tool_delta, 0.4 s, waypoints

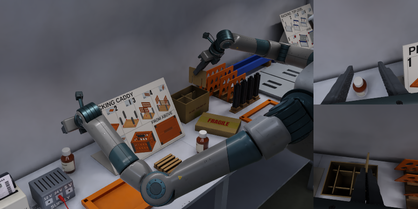R 186 758 1671, -44 80 40, 73 7 68, 3. L -355 762 1186, -44 60 67, 82 -3 57, 62. Base. Camera 985, -1 49 87, 100 3 0

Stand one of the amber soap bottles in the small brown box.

R491516529495507494497 L476459556519475487500 B500500500
